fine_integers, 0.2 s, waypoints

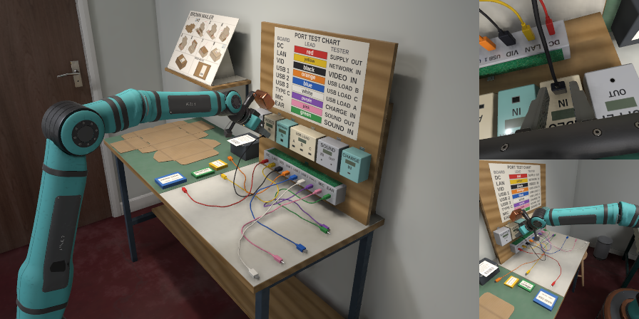R 968 72 201, 74 -8 -67, 10 99 0, 31. Base. Camera -30 -951 781, 58 68 -44, 76 -65 -1
96839,7214,20083,1166,23026,-582,3081,0,0,0

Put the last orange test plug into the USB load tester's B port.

96666,7232,20127,1180,23038,-593,3081,-13,0,1
